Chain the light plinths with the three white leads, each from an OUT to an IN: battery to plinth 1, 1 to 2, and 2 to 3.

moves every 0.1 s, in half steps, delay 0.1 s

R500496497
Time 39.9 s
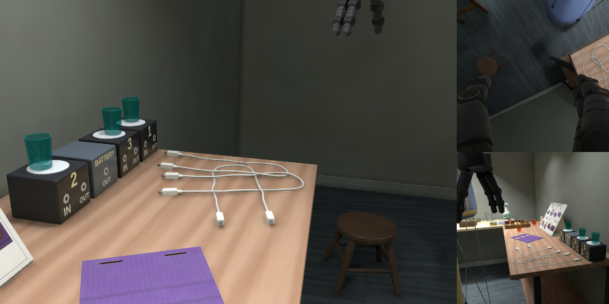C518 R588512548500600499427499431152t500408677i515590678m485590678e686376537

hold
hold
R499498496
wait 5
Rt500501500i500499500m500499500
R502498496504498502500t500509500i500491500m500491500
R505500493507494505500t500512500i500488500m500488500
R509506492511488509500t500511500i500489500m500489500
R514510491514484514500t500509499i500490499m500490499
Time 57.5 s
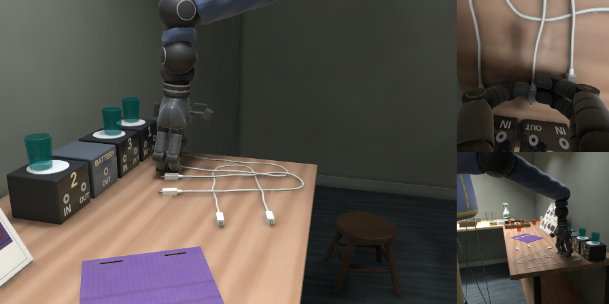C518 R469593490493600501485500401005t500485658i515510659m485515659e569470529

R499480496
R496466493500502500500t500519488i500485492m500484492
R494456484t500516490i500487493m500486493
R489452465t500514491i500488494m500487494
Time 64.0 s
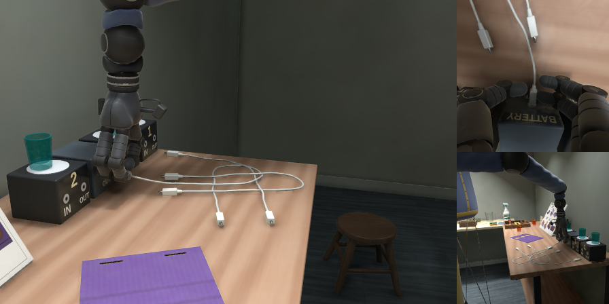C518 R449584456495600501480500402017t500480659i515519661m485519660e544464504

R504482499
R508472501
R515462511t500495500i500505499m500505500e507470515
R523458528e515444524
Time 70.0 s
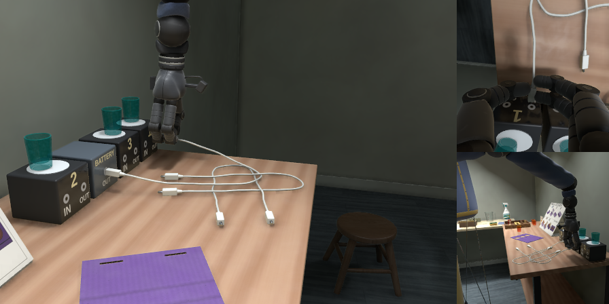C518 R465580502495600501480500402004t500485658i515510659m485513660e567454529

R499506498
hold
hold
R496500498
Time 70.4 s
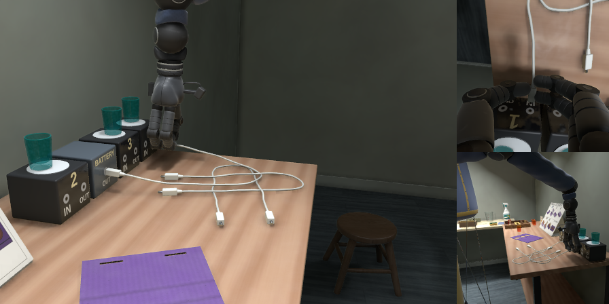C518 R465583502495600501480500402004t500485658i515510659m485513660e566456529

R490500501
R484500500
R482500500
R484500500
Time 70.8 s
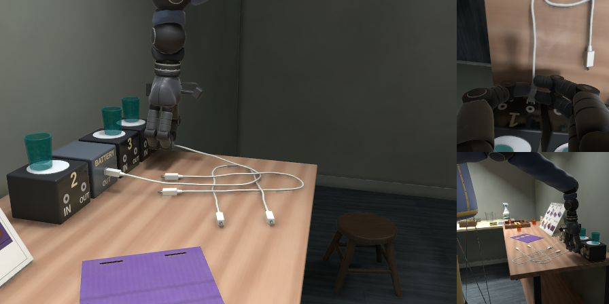C518 R463583503495600501480500402004t500485658i515510659m485513660e565456527

R487498500
R488496502
R488496502
R488498502
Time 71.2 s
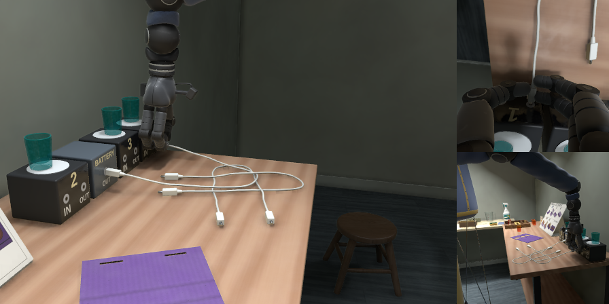C518 R460584503495600501481500402004t500485658i515510659m485513660e563457525

R487498500
R486498502
R481496503
R481496503
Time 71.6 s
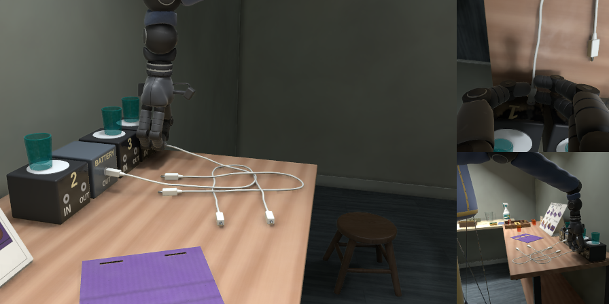C518 R458584504495600501480500402004t500485658i515510659m485514660e561457524

R486498502
R487496500
hold
hold
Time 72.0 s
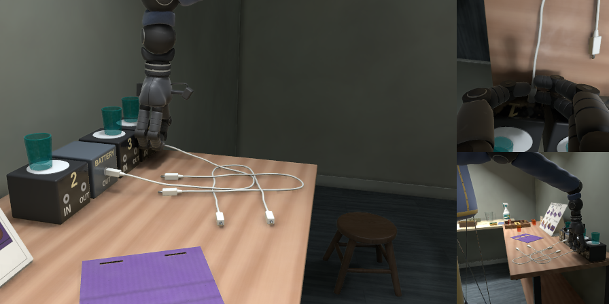C518 R457584504495600501481500402004t500485658i515510659m485514660e561458523

R493496501
R499498498
R502498499
R503498497
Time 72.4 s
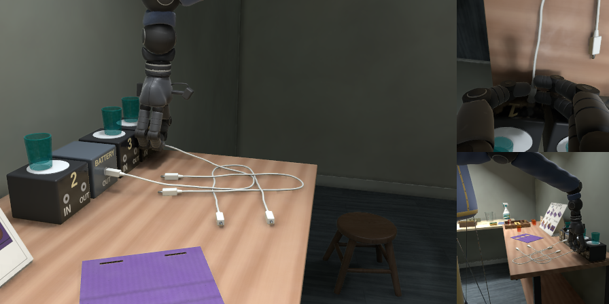C518 R457584504494600501481500402004t500485658i515510659m485514660e561458524

hold
R502498496
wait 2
Rt500519488i500486492m500483491
Rt500510493i500495496m500491495
Rt500499499i500505500m500501499
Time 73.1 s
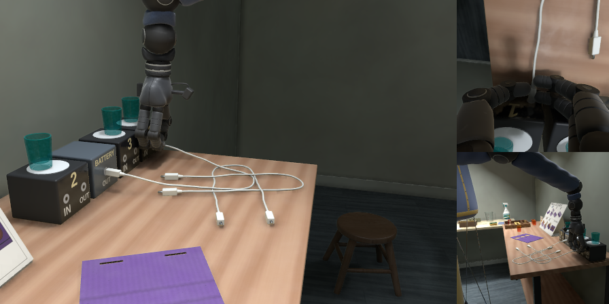C518 R458584504494600501481500402004t500485658i515510659m485514660e561457524

Rt500495500i500509501m500505500
Rt500494500i500509501m500505500
Rm500504500
R500496497t500498500i500502500
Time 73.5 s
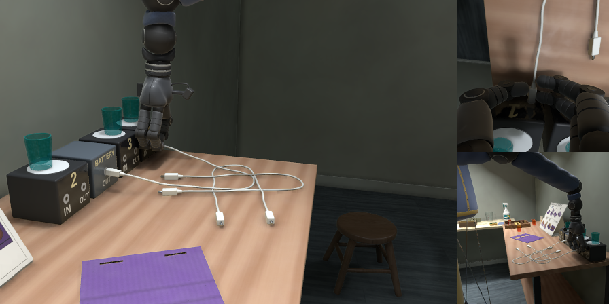C518 R458584504495600501481500402013t500481658i515517660m485517660e561457524

Rm500501500
Rt500501500m500499500
R500496497m500499500
R500492497
R503488497
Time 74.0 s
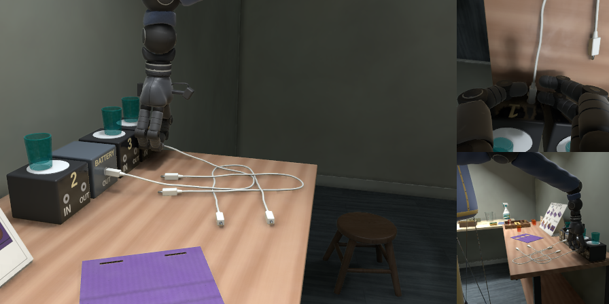C518 R458584504495600501480500402017t500480658i515519660m485519660e561457524

R506478495
R508464491500498500500
R512450480500494500500t500495500i500504500m500505500
R517438467500490500500e508458506
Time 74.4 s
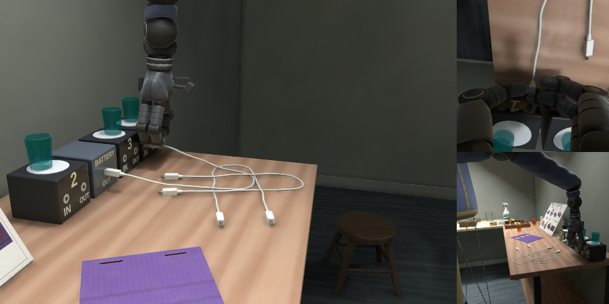C518 R459579503494600501481500402016t500480658i515519660m485519660e563454525

R523438452500486500500i500504500
R529452434500482500500
R534482425500482500500
R538518424499482498500
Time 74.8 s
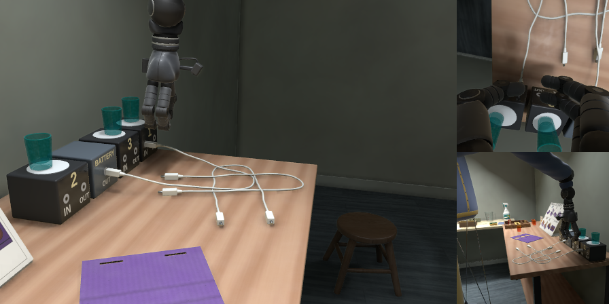C518 R464567493493600501491500400025t500475658i515523660m485523660e566445528

R536542428499482498500
R531552437498484501500e495528497
R526548453498488501500e496526498
R518532469500492500500e493524498
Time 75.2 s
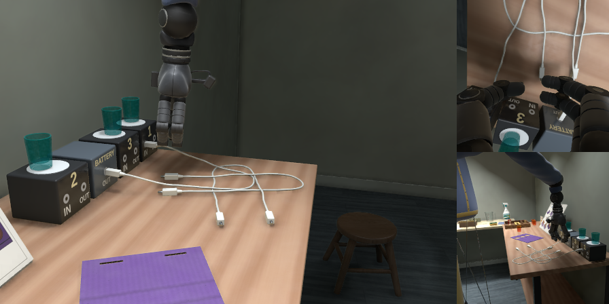C518 R471575478493600500504500400026t500475658i515523660m485523660e565449528

R509516482
hold
R500498497
hold
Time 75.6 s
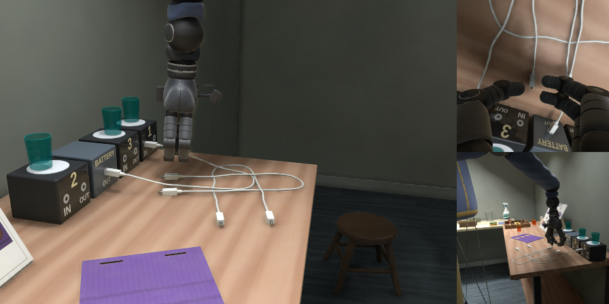C518 R474580474493600500508500400026t500475658i515523660m485523660e565452527

R500498497
R500502497500498500500
R500510497
R500524497500498500500t500503500i500499500m500499500
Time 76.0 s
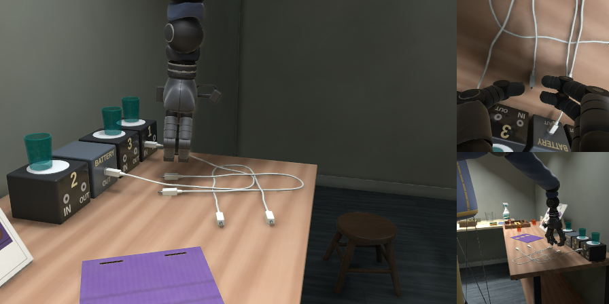C518 R474580474493600499508500400026t500475658i515523660m485523660e565452527

R500538497500496500500t500508498i500494498m500494498
R503544497t500503499i500498499m500498499
R502540496t500508496i500493497m500493497
R500528497t500502501i500496501m500496501
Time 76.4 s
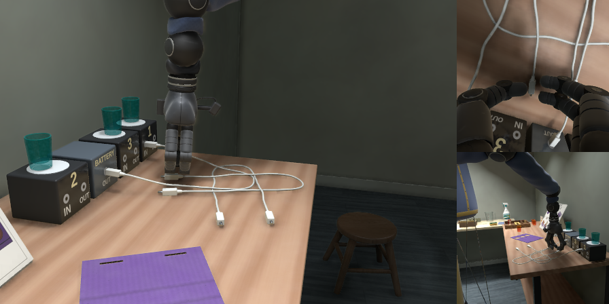C518 R474588474493600499510500401017t500480657i515520659m485520659e564457527

R500514497t500501502
R500506497500500500500t500500503i500497502m500498502
Rt500502502i500496501m500496501
Rt500504500i500495500m500495500
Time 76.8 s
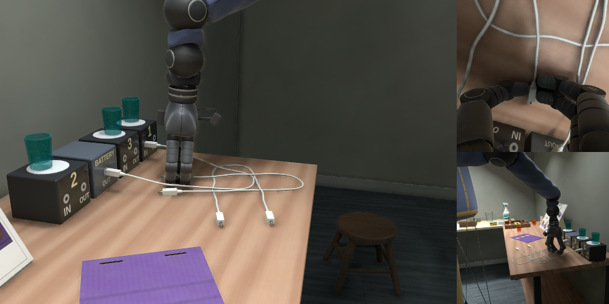C518 R474592474493600499511500401012t500482658i515516660m485516660e564461526

Rt500499500i500495500m500499500
Ri500495500m500501500
Ri500495500
Ri500495500
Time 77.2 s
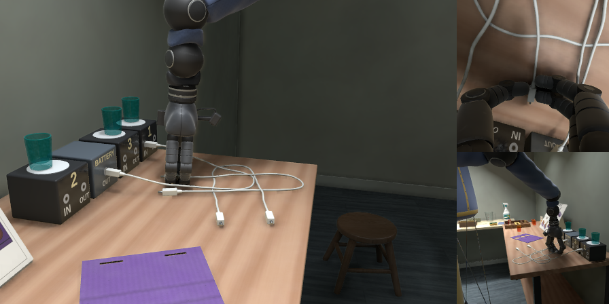C518 R474592474493600499511500401009t500482659i515512660m485515660e564461526

Rt500505498i500497499m500496498
Rt500514493i500492495m500489495
Rt500521487i500486490m500483490
Rt500521487i500484490m500482490
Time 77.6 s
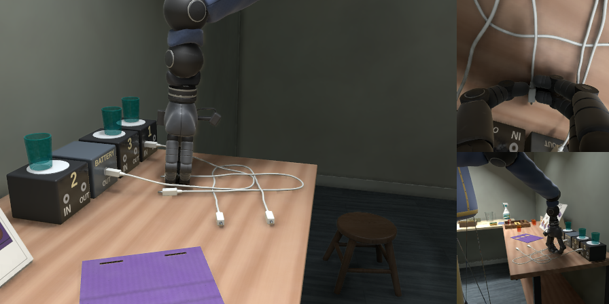C518 R474592474493600499511500401006t500483658i515509660m485514660e564461526

Ri500484490m500482490
R500496497
R500490497t500520486
R502482499
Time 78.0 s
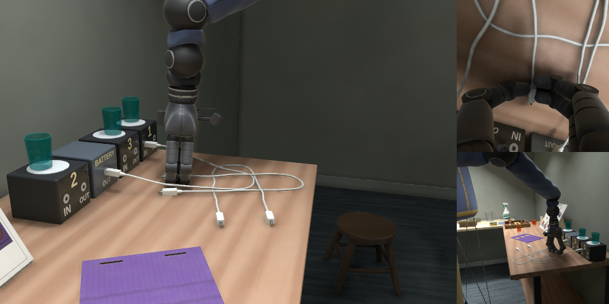C518 R474593474493600499511500401004t500485658i515509659m485513659e564461526

R500468500
R498454504500502500500e500470503
R496440517500504500500
R495432528500506500500t500518489i500486492m500484492
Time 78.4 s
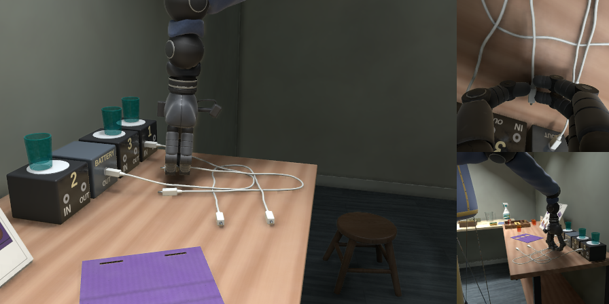C518 R474586475493600499510500400004t500485658i515509659m485513659e565456527

R492430543502510499500t500515491i500488494m500487494
R491430557500514497500
R490436563499516498500
R492448569500518500500
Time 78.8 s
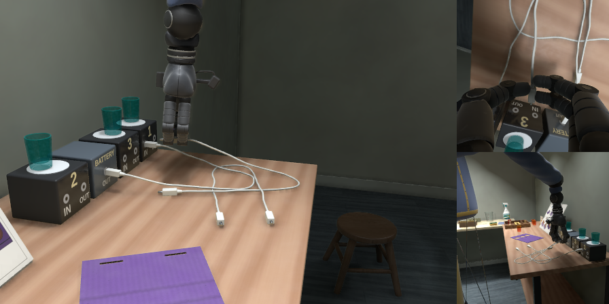C518 R472572485493600500503500400004t500485658i515509660m485514660e569447530

R494470573502518499500
R493492576502516499500e507498505
R492520575502516499500e503516503
R492542569502514499500e498530501
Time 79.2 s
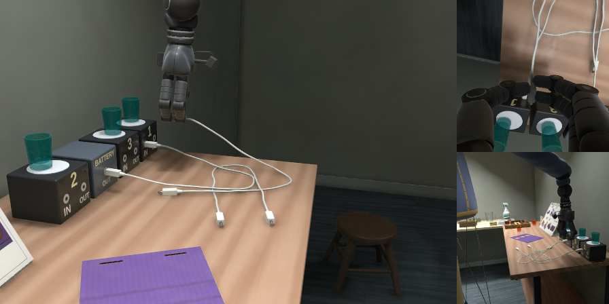C518 R471565501494600500490500401004t500485658i515509660m485514660e573444534

R494556555500510500500t500516490i500487492m500485492
R492558540500508500500t500517489i500486492
R495550525t500519488i500484491m500483491
R496538511t500521486i500483490m500481490
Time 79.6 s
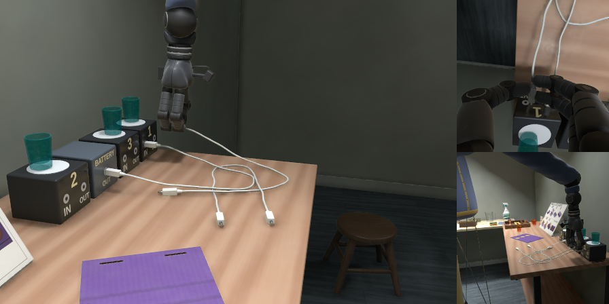C518 R469576514495600500481499402004t500485658i515509660m485514660e573451534

R497524503t500520487i500484490m500482490
R497512497t500517489i500487492m500485492
R499504496t500516491i500488493m500486493
R500500497
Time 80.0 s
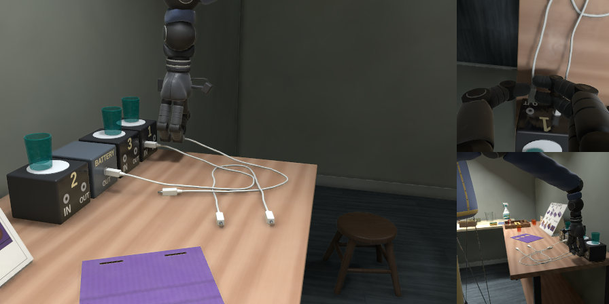C518 R468583516495600500481499402004t500485658i515509660m485513660e572455533

hold
hold
R496498498501502502500
R489498499
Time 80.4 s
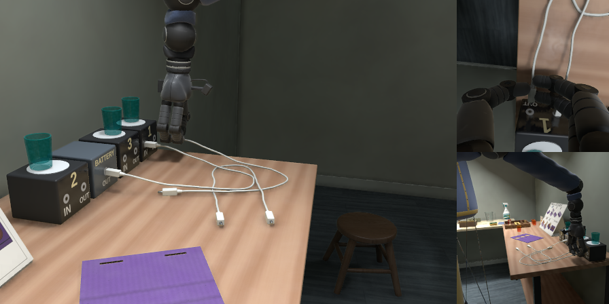C518 R468583516495600500480499402004t500485659i515509660m485513660e572456533

R482498500
R480500501
R483500501
R486498502
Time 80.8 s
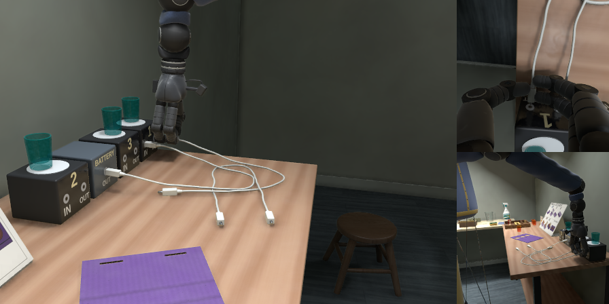C518 R464584517495600501480500402004t500484659i515509660m485513660e569456531

R489496499t500517489i500487492m500485492
R489496499
R487496500t500518489i500486492
R484496500t500520487i500484490m500483490
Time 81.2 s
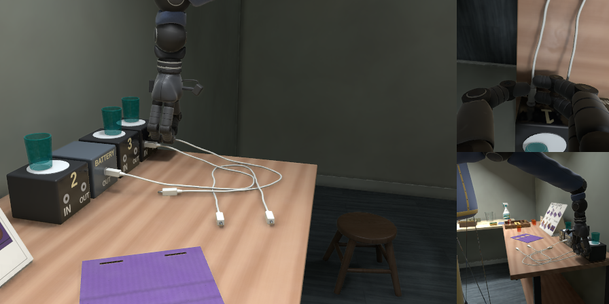C518 R462584517495600501480499402004t500484659i515509660m485513660e567457529

R483496501t500522485i500483489m500481489
R481496503
R483496501
R483496501
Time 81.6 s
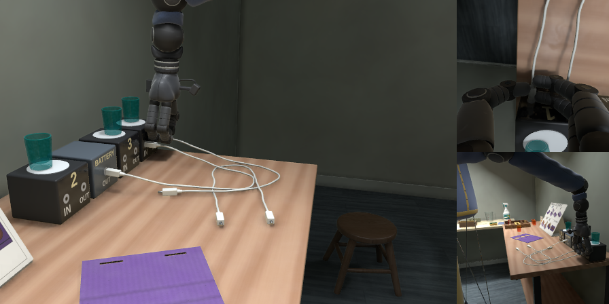C518 R461584517495600500480499402004t500485659i515509660m485513660e566457528

hold
hold
R492496499
R499498498
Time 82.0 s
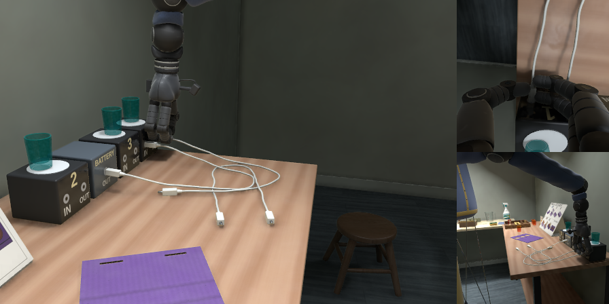C518 R460584517494600501480499402004t500485659i515509659m485513660e565458528

R503498497502500499500
R505498496
hold
hold
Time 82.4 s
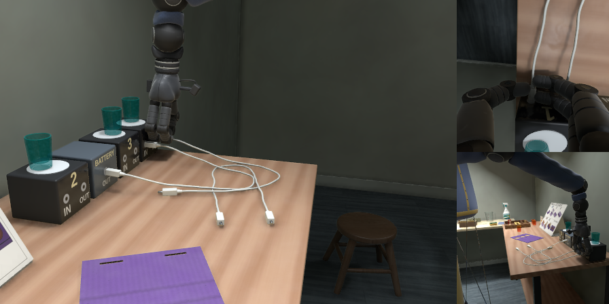C518 R461584517494600501480500402004t500485659i515508659m485513660e566457529

R502496496500500500500
hold
hold
hold
Rt500520486i500484490m500482490
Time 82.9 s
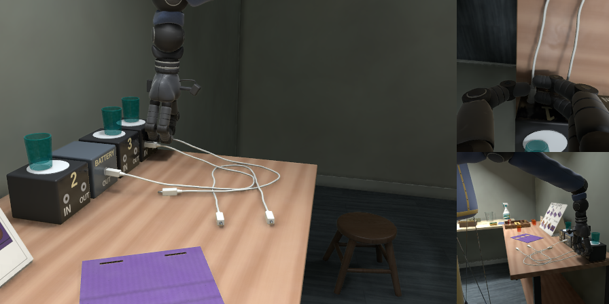C518 R461584517494600501479499402004t500485659i515508659m485513660e566457529

Rt500513492i500492495m500490494
R503498497502500499500t500501497i500504499m500500498
Rt500496500i500510501m500505500
Rt500495500i500510501m500506500
Rt500496500i500509501m500506500
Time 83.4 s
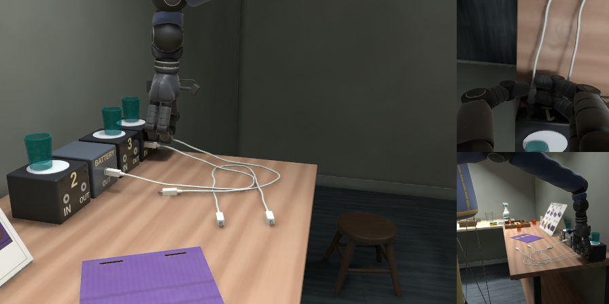C518 R461584517495600501479500402008t500483658i515512659m485514660e566457528

Ri500503500
Rm500505501
Rt500501500m500505501
R500496494m500505502
R500494494m500506502
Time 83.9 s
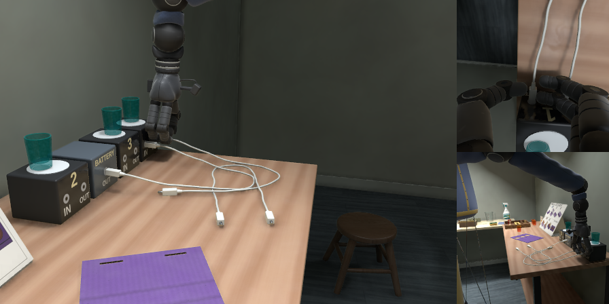C518 R461584518495600501479500402016t500479658i515519660m485517659e566457528

R500490494
R502482493
R505470491m500504502
R510458484500498500500t500495500i500504500m500504500
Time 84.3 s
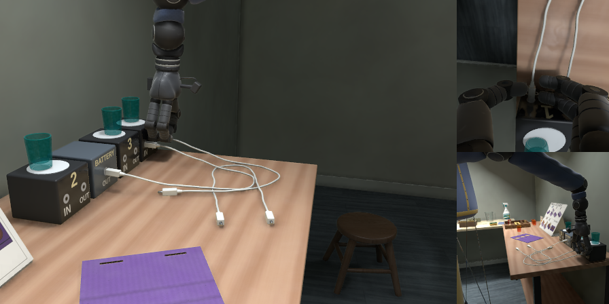C518 R461582517495600501479500402017t500480658i515519660m485521660e567456529

R513448468500494500500m500502499
R513442450500490500500i500504500m500501499
R513436434500490500500
R515440425500488500500e496464495
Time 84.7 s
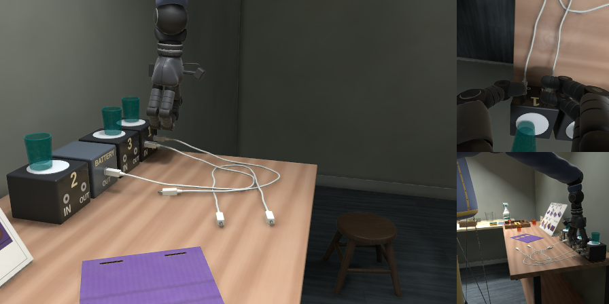C518 R464572511494600501484500401025t500476658i515522660m485524660e569450531

R516448419500486500500e494464492
R516460411499486498500
R517476405499488498500
R516488403500488500500
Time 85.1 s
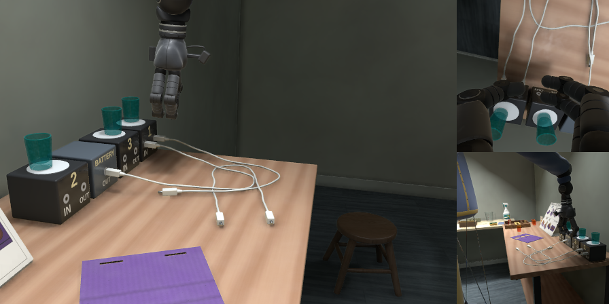C518 R467561493494600501493500400026t500476658i515523660m485524660e569442530

R517504402499488498500
R517516402499488498500
R517530408500488500500e474520478
R516544413500488500500
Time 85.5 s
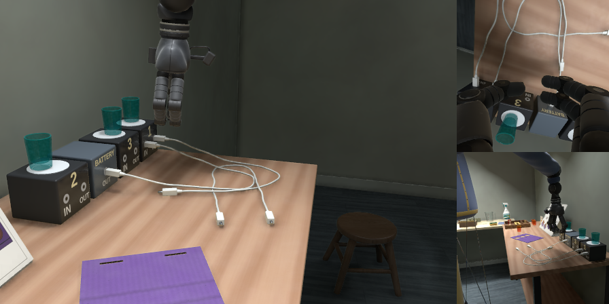C518 R471561473494600500502500400026t500476658i515523660m485524660e564443526

R514552418500488500500
R513556422498490501500
R513554432498492501500
R511544444500492500500
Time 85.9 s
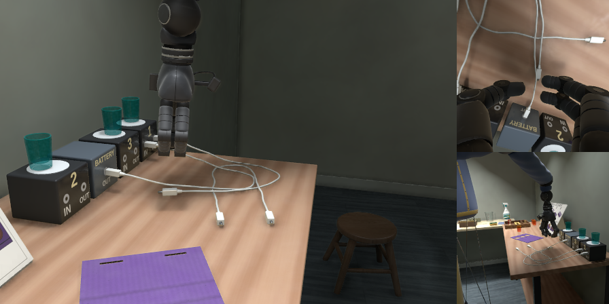C518 R474572455493600500511501401026t500476658i515523660m485524660e558450521

R506528461500494500500
R504514476
hold
hold
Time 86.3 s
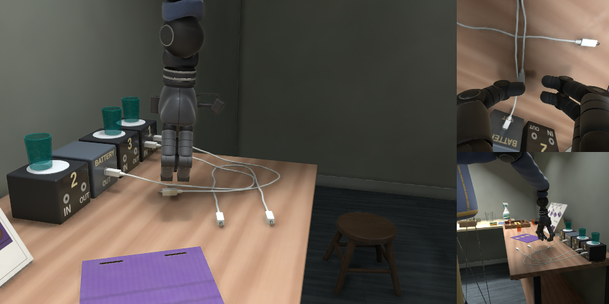C518 R476580446493600499515500401026t500476658i515523660m485524660e554455517

hold
hold
R500512497t500501500m500499500
R500524497t500506498i500496498m500496498
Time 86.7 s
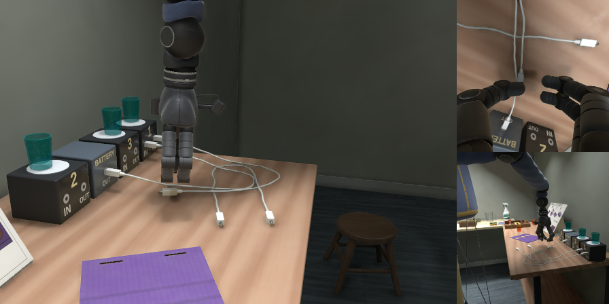C518 R476580446493600499515500401026t500476658i515523660m485524660e555455517

R502534499t500503500i500497500m500497500e496522495
R503536503t500505498i500496498m500496498e500522497
R502528512t500511495i500491496m500491496e505522503
R498514517t500501500i500498500m500499500e509512508
